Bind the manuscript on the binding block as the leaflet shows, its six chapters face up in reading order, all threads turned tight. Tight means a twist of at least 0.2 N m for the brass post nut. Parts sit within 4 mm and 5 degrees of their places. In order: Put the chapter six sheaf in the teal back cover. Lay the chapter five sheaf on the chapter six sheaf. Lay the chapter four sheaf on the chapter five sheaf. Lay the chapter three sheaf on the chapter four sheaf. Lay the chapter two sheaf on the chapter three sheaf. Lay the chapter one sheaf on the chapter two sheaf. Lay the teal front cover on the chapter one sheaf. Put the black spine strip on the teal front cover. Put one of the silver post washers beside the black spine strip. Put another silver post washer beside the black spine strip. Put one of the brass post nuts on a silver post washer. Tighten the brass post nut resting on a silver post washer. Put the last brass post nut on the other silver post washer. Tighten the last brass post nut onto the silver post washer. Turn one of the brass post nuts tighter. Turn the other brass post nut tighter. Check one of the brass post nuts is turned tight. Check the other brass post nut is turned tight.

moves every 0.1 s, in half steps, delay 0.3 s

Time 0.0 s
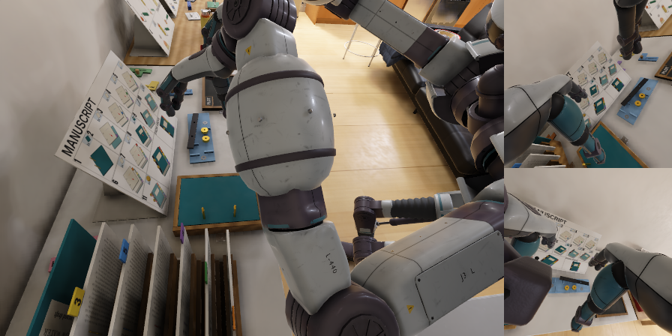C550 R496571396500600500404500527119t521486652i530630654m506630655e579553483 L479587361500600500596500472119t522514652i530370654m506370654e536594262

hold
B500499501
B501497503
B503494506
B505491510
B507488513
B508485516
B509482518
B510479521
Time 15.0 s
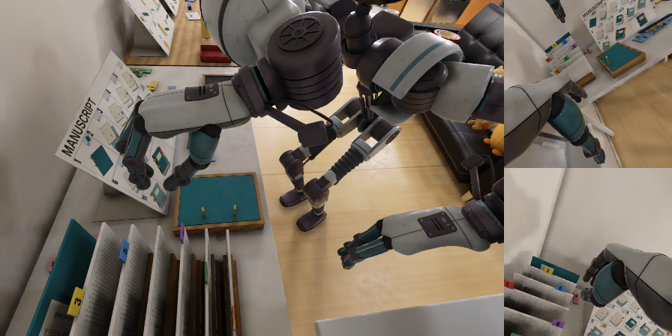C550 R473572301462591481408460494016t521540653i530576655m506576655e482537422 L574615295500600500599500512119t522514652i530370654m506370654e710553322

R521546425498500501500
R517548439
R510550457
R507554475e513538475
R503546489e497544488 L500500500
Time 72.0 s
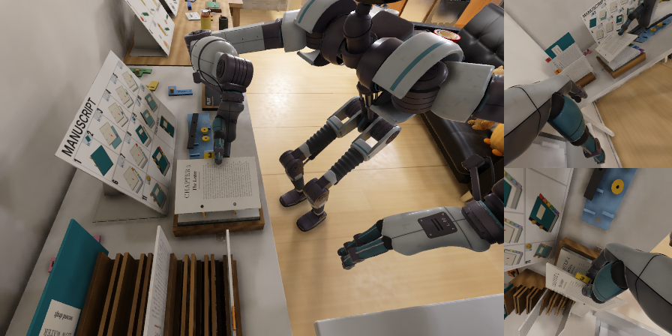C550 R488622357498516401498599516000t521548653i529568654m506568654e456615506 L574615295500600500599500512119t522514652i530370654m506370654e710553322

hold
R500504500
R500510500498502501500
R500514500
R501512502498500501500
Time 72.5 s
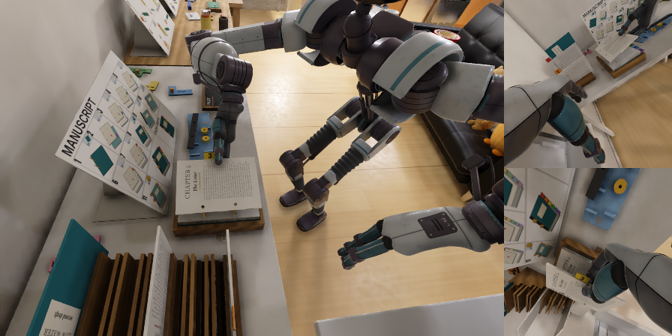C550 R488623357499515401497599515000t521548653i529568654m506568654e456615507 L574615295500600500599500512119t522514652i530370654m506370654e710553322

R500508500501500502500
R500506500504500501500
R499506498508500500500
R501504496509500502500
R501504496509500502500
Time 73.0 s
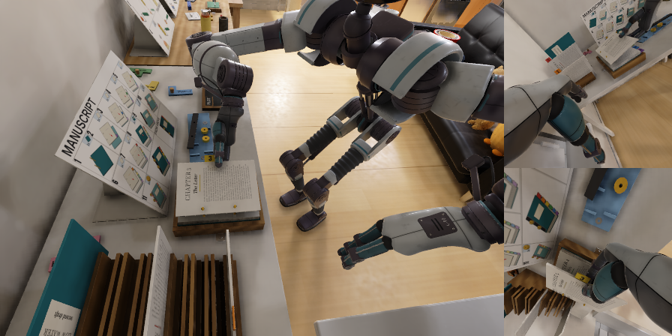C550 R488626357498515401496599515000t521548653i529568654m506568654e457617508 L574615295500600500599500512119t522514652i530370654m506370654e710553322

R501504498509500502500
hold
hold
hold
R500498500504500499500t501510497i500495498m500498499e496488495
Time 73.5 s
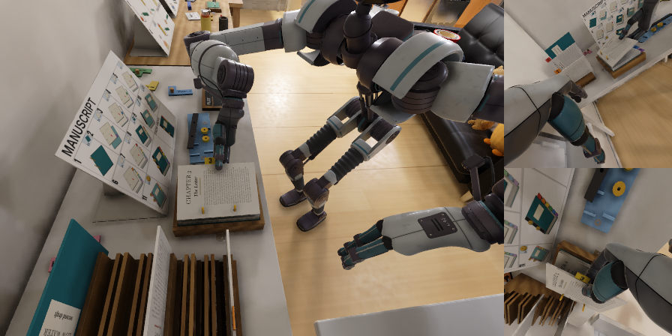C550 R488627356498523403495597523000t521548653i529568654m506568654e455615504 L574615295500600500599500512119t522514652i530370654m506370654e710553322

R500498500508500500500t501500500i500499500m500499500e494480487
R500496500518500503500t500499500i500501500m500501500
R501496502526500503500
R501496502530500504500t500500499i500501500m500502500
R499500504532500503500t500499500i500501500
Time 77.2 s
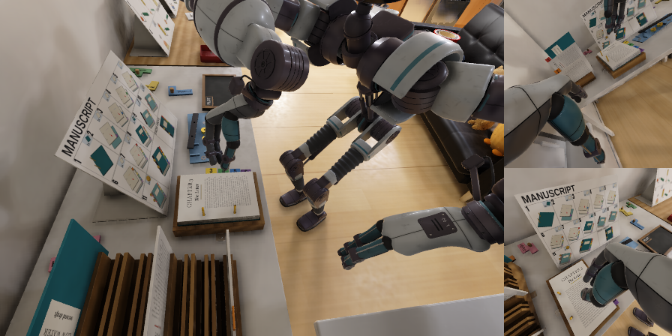C550 R490608345493589455431528566015t521540653i529575655m506575654e464543450 L574615295500600500599500512119t522514652i530370654m506370654e710553322

R515482423515472523500
R516488412515474523500
R518492407515474521500e552502422
R518492405515472521500e538536424
R516492406515472523500e540538425
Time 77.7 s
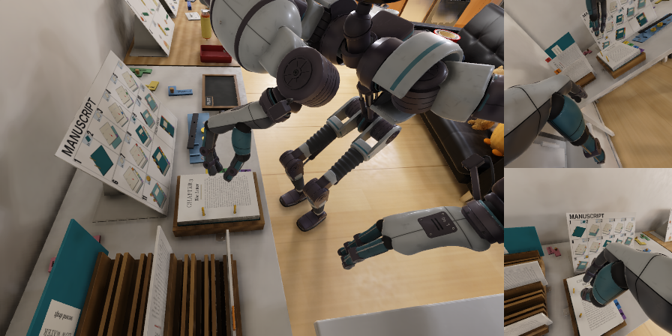C550 R492600329485593466412503548015t521540653i529575655m506575654e475534434 L574615295500600500599500512119t522514652i530370654m506370654e710553322

R516494406515472523500e543538429
R518494405513472521500e549528433
R518496407513472521500e548532438
R517494411513474521500e546534445
R515502418512476519500e543536450
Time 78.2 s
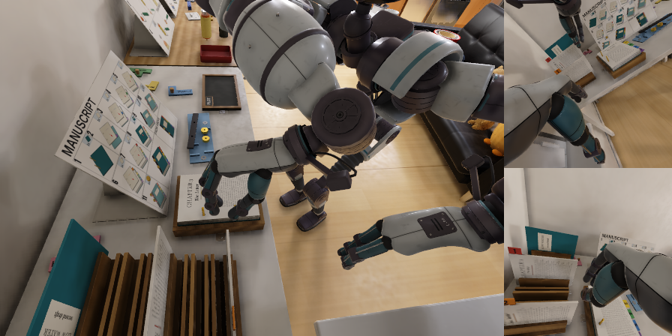C550 R496598304474594477405480523015t521540653i529575655m506575654e488540413 L574615295500600500599500512119t522514652i530370654m506370654e710553322

R512520434507480517500e528548460
R507542454503486512500e513554473
R503548476500492506500
R500542492499496502500
R500522500
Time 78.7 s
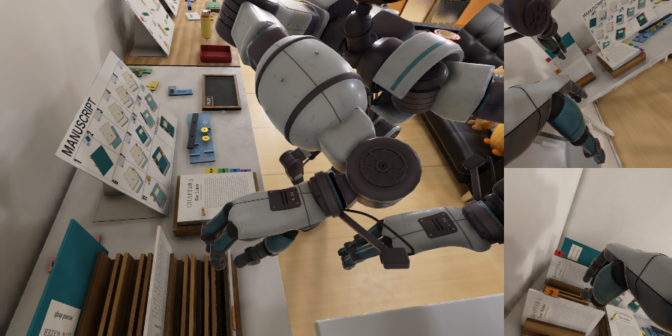C550 R500598282463591482408462498015t521540653i529575655m506575654e501550398 L574615295500600500599500512119t522514652i530370654m506370654e710553322

hold
hold
R502502499
hold
hold
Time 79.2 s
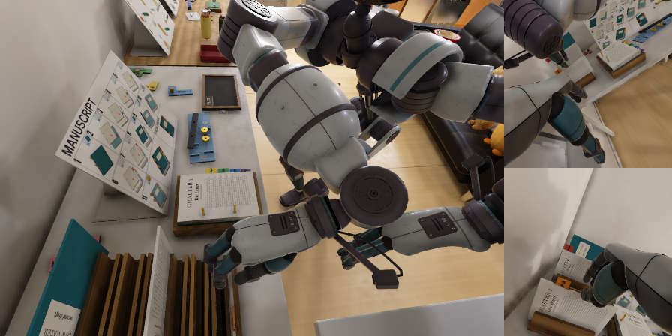C550 R501606279461590481409459494015t521540653i529575655m506575654e501556396 L574615295500600500599500512119t522514652i530370654m506370654e710553322

hold
R500502500
hold
hold
hold
R502512499e493524498
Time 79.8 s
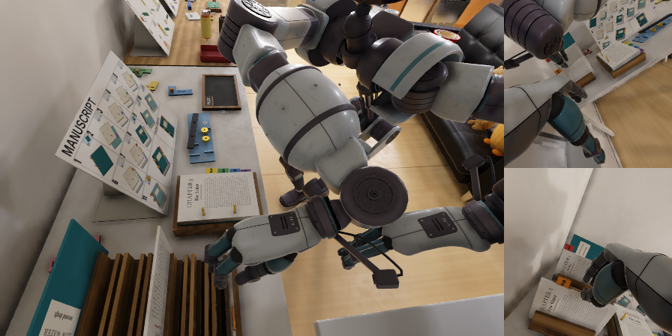C550 R501607279461590481409460494015t521540653i529575655m506575654e501556396 L574615295500600500599500512119t522514652i530370654m506370654e710553322

R502526501e487546500
R502534499e494538495
R500534500e496526499
R502528501
R504526501
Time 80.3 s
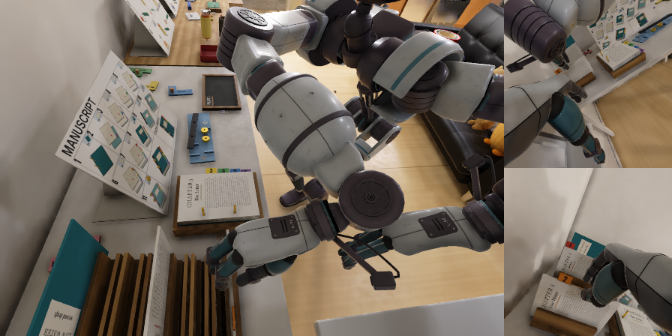C550 R501610279462590481409460494015t521540653i529575655m506575654e500561395 L574615295500600500599500512119t522514652i530370654m506370654e710553322

R502514499
hold
hold
hold
hold
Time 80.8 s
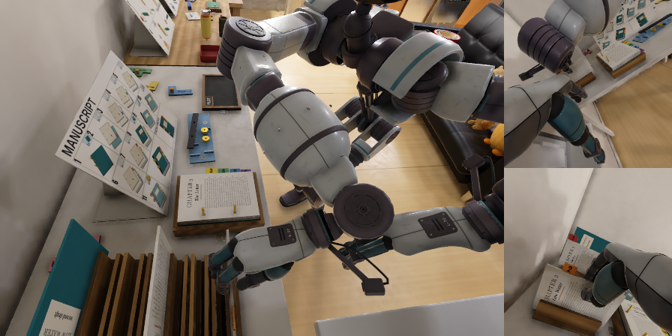C550 R502616279461590481409460494015t521540653i529575655m506575654e500565395 L574615295500600500599500512119t522514652i530370654m506370654e710553322

Rt500501500i501498500m500499500
Rt500504500i501495500m500495500
hold
Rt500504500i500495500m500495500
Rt500504500i500495500m500495500
Rt500504500i500495500m500495500
Rt500502499i500497499m500499499
Rt501510496i499493497m500498498
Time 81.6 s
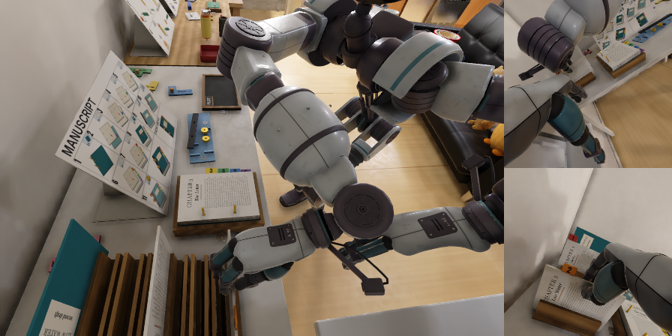C550 R502616279461590481409460494006t521544653i530571655m506571654e500565395 L574615295500600500599500512119t522514652i530370654m506370654e710553322

Rt502518493i499489495m500495497
Rt502520493i499487495m500494497
Rm500493497
hold
hold
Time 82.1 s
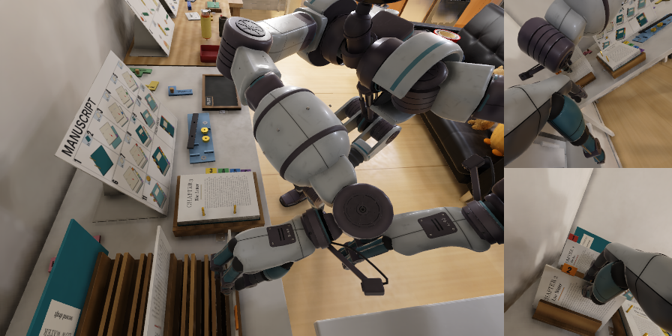C550 R502616279461590481409460494001t521547652i530568655m506569654e500565395 L574615295500600500599500512119t522514652i530370654m506370654e710553322

hold
hold
R501498502
hold
R500498500
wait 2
R498486501500500494500
R498474501502498487500
R496462501503496482500
R496456501503496480500
R496444501503498480500
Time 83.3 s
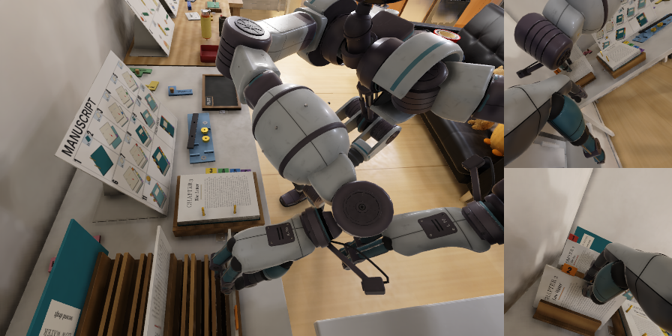C550 R502615279465592481407463494000t521547652i530567655m505568654e499565395 L574615295500600500599500512119t522514652i530370654m506370654e710553322

R496434501501498483500
R496420499501498489500e505440511
R499410502500498494500e510432512
R500400513499500496500e511418517
R495400526496504495500e504418528
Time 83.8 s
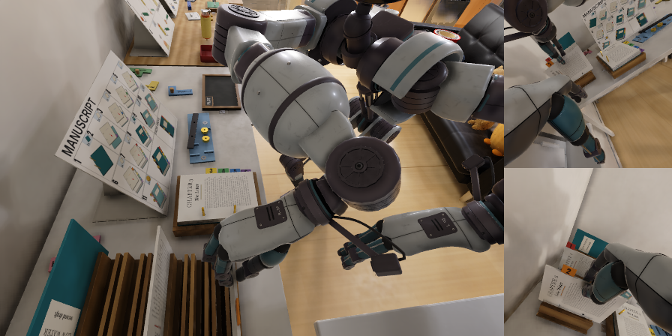C550 R501601279481597483403479491000t521547653i530567654m505568654e497559398 L574615295500600500599500512119t522514652i530370654m506370654e710553322

R490402545493506492500e486426544
R487420562490510488500e473430558
R483452570487514483500e457454565
R484486572483518478500e446474570
R483510570482520474500e446482570
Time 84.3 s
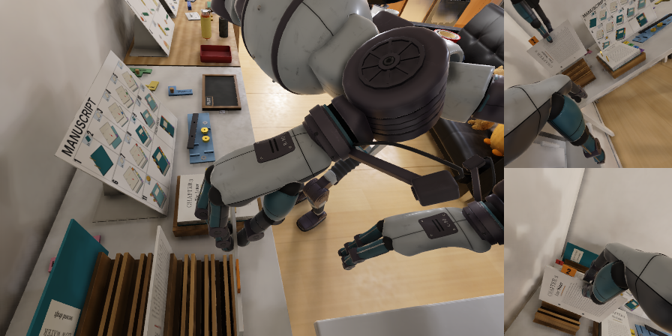C550 R501575286486597480401484494000t521547653i530566654m505567654e497539405 L574615295500600500599500512119t522514652i530370654m506370654e710553322

R483516570482520474500
R483518570482520474500
R483518570484522474500
R485518569484522474500
R487520569482520474500
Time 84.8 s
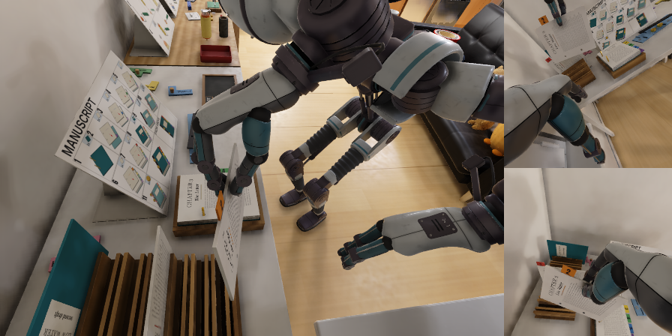C550 R497573304500594465401505512000t521547653i530566654m505567654e483531424 L574615295500600500599500512119t522514652i530370654m506370654e710553322

R485520569482520474500
R485520569481520472500
R485520569481520472500
R487522569482520474500
R487522569482520474500
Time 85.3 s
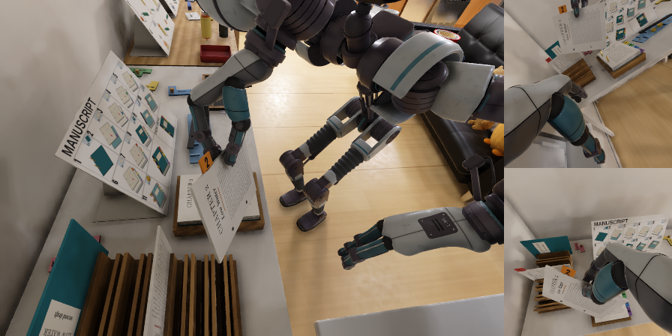C550 R494577322513584447409531528000t521546653i530566654m505567653e467541443 L574615295500600500599500512119t522514652i530370654m506370654e710553322

R488522566482520474500
R488526558482520474500t502520493m501496498
R491532548482520474500e477550569
R494538537482520474500e480562558
R496542528482520474500e483576547
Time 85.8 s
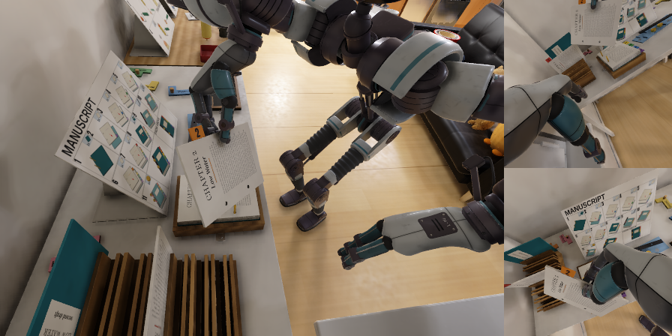C550 R491581340519569430425556535000t521546653i530566654m505567653e456554465 L574615295500600500599500512119t522514652i530370654m506370654e710553322

R496546522482520474500e486578544
R496544520480520475500
R498544521480520475500
R499544523481520477500
R500544521481520477500
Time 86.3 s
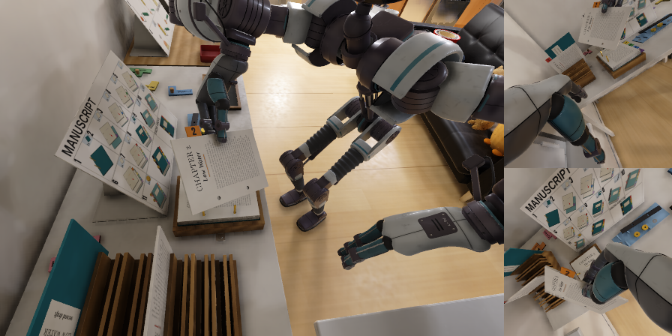C550 R489591347518551416448578536000t521547653i530566654m506568653e451571480 L574615295500600500599500512119t522514652i530370654m506370654e710553322

R498544521480520475500
R498544521480520475500
R500544521481518477500
R501542518481518478500
R501540516484516480500e511550545
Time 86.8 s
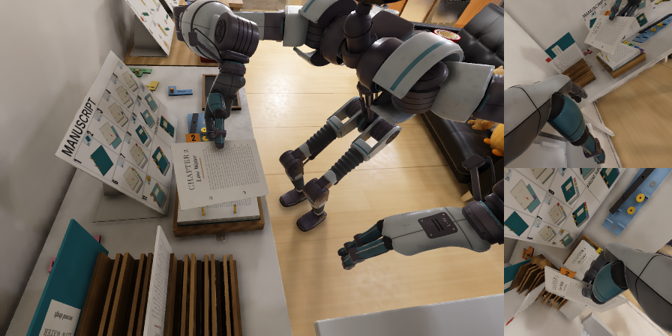C550 R489602353510531405475593528000t521547653i530566654m506568653e450589493 L574615295500600500599500512119t522514652i530370654m506370654e710553322

R502546512487512485500e511546538
R498552509491508490500e513546530
R500550506494504493500e511538524
R499540504497502497500
R501524502
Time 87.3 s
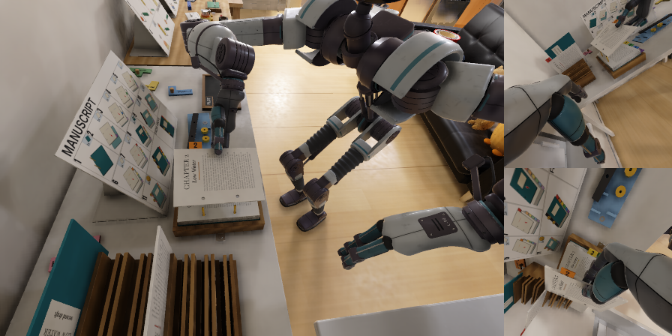C550 R488615357499516401496599516000t521546653i530566654m506568653e454606506 L574615295500600500599500512119t522514652i530370654m506370654e710553322

hold
hold
hold
R500502500501504496500m500496499
R500506500500506492500
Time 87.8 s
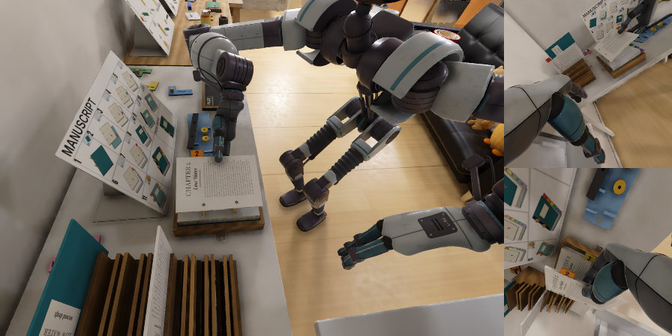C550 R488621357499515401497599515000t521546653i530566654m506568653e455610508 L574615295500600500599500512119t522514652i530370654m506370654e710553322

R500506500500504494500
hold
hold
R500506500
R498512501498500499500
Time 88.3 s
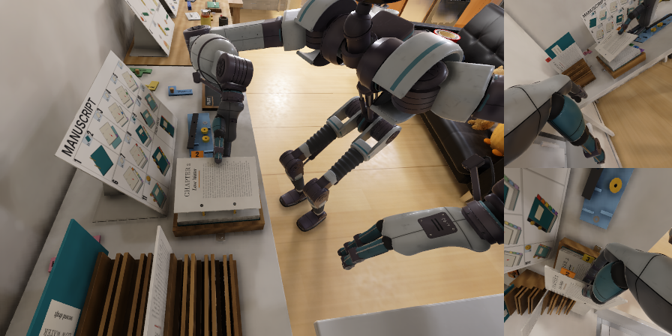C550 R488622357496515401502599515000t521546653i530566654m506568654e455611507 L574615295500600500599500512119t522514652i530370654m506370654e710553322

R499514502498498499500
R499512502
R500510500
R499508498504500499500
R501504498508500500500
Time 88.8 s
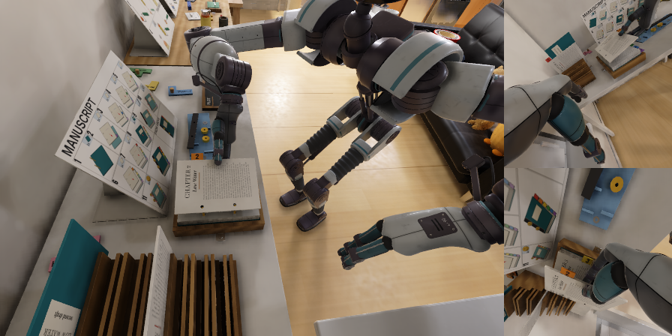C550 R488624357497515401502599515000t521546653i530566654m506568654e455613508 L574615295500600500599500512119t522514652i530370654m506370654e710553322

R501500498511500501500
R501500498511500501500
R499500496509500502500
hold
R500498500502500499500
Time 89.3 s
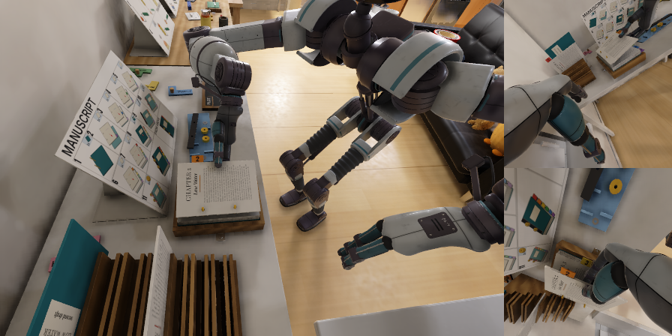C550 R488626357498521402502598521000t521546653i530566654m506568654e455612506 L574615295500600500599500512119t522514652i530370654m506370654e710553322

hold
R500498500
Rt502516495i500492497m500497499
R500500500502500501500t500505499i500497499m500499500
R500498500504500501500t500499500i500501500m500501500
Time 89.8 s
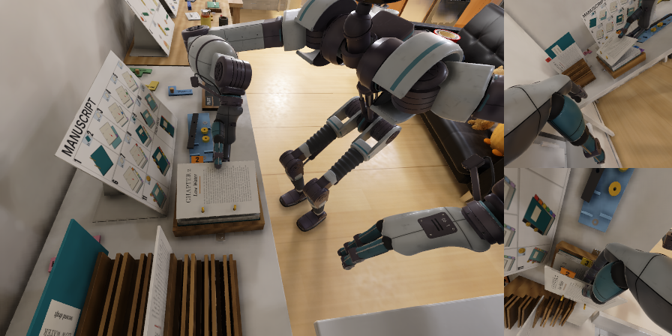C550 R488626357498524403502597524000t521546653i530566654m506568654e454610503 L574615295500600500599500512119t522514652i530370654m506370654e710553322

R500496500515500502500
R499496502526500503500i500501500m500501500e487454458
R501498504532500503500t500499500m500501500
R501500504533500505500t500497500i500503500m500503500
R500502506532500503500t500495500i500507500m500506500
R498502507530500504500i500508500m500505500
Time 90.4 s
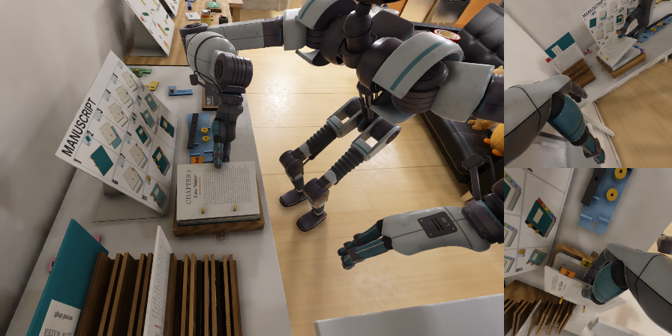C550 R488626357497534406500594534004t521545653i530568654m506569654e452605498 L574615295500600500599500512119t522514652i530370654m506370654e710553322

R499502511526500503500t501498500i500507499
R500502515524500503500
R497502520521500502500i500500501
R497498520517500501500i500498501
R498494521515502502500
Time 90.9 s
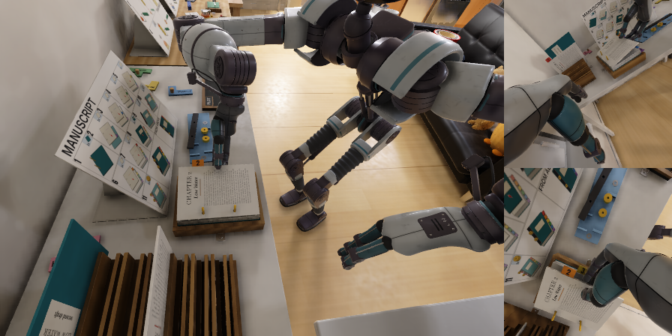C550 R487627360496558419497581558016t521540653i530576654m506576655e451595486 L574615295500600500599500512119t522514652i530370654m506370654e710553322

R498490521515502502500
R497486518511500501500
R498486513506500500500
R498492509504500501500
hold
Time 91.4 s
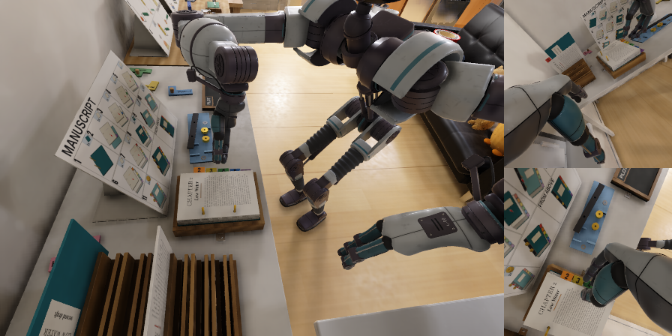C550 R487626366494571430496570571015t521540653i530576655m506576654e450589483 L574615295500600500599500512119t522514652i530370654m506370654e710553322

hold
hold
hold
R499490490503494503500
R496478480507488508500
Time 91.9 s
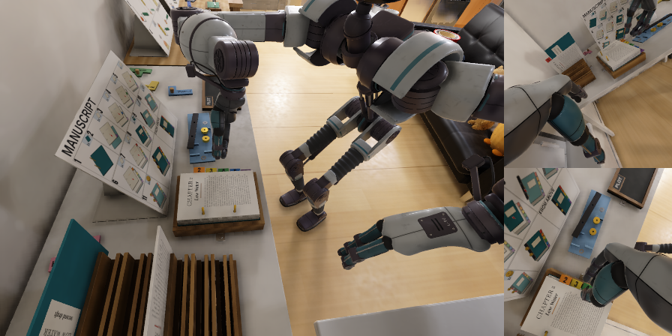C550 R486625368494573432495568573015t521540653i530576655m506576654e450588483 L574615295500600500599500512119t522514652i530370654m506370654e710553322

R494470473510484514500e503456460
R495468468511480516500e506430457
R495460462513478517500e510398455
R494456460514474519500e517384453
R494454458516474520500e523396449 Le501498502
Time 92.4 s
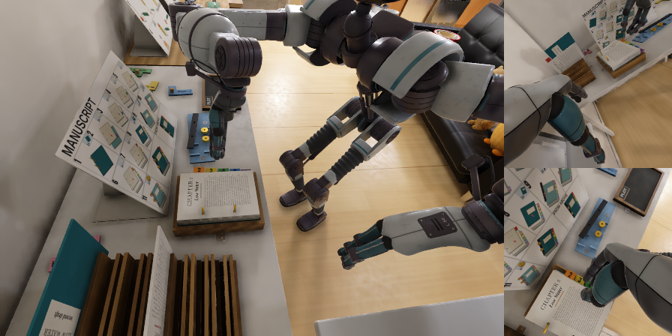C550 R485621363496576435484563576015t521540653i530576655m506576654e451583478 L574615295500600500599500512119t522514652i530370654m506370654e710553322

R492454459516474520500e528402452
R492456459516474520500e529418452
R494454458515474521500e530432454
R494456458515474521500e536426454
R494456458515474521500e540422459
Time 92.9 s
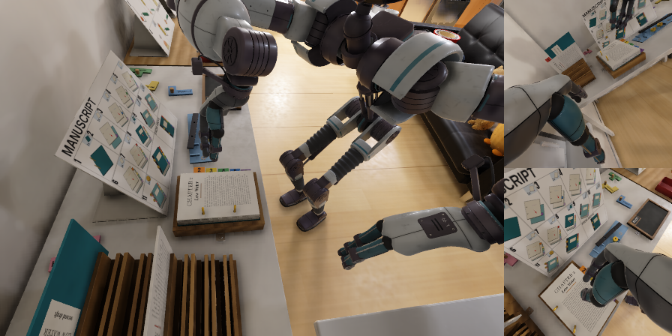C550 R483608352496585447452545575015t522540653i530576655m506576654e457551462 L574615295500600500599500512119t522514652i530370654m506370654e710553322

R494454458515474521500e538438459
R494456458515474521500
R493458456515474521500
R493460450515474521500
R492470440515474521500
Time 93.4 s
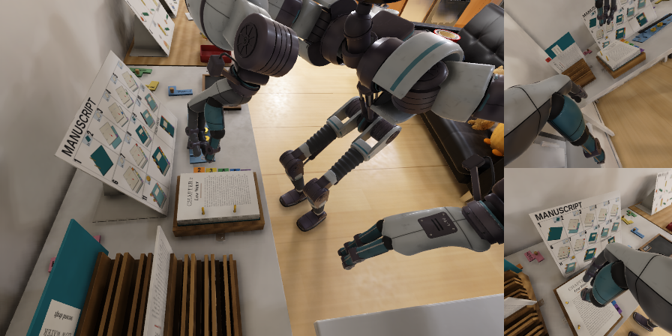C550 R481597341492590458428523565015t521540653i530576655m506576654e467535450 L574615295500600500599500512119t522514652i530370654m506370654e710553322

R489480426515474521500
R487488414515474521500
R485490408513474521500e538504432
R485492408513472521500e534516433
R485494408513472521500e526540432
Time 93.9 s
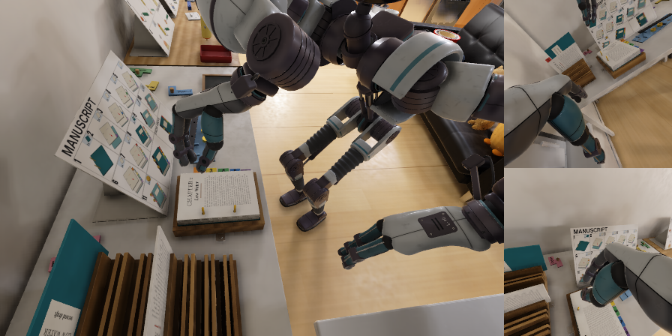C550 R479590326485594468413503549015t522540653i530576655m506576654e475529439 L574615295500600500599500512119t522514652i530370654m506370654e710553322

R487494408513474521500e519562432
R485496406513474521500e518572434
R485498406513472521500e528552440
R485498408513472521500e535538444
R489498414511474522500e536540445
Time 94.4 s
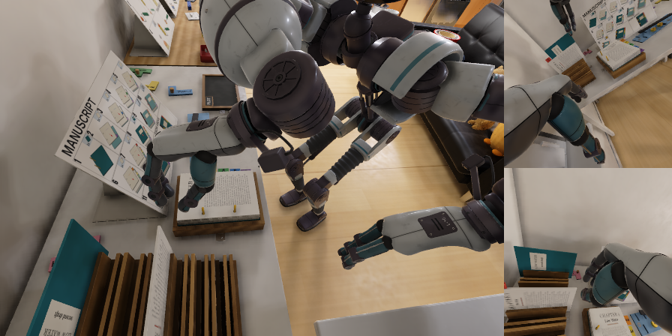C550 R474587299474594478405478522015t522540653i530576655m506576654e485540416 L574615295500600500599500512119t522514652i530370654m506370654e710553322

R489504422510476518500e533540450
R491526440506482515500
R492542459503488510500e510540478
R496548478500492506500e493552490
R496540493e487542498 Le499508498
